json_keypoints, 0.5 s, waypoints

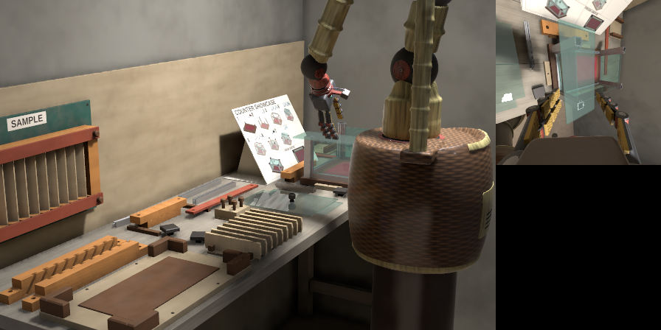R 353 -309 1092, -6 -64 -77, -7 -77 64, 79. Base. Camera -380 1959 1556, 41 -88 -25, -91 -42 -1
{"arm": {"points": [360.4, -232.5, 1184.5, 356.4, -271.1, 1060.6, 349.4, -346.7, 1123.7]}, "base": [0.0, 0.0, 0.000]}

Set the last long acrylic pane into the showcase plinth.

{"arm": {"points": [353.5, -164.2, 1120.9, 343.2, -265.4, 1053.8, 341.8, -282.2, 1092.8]}, "base": [-0.1, 0.0, 0.000]}
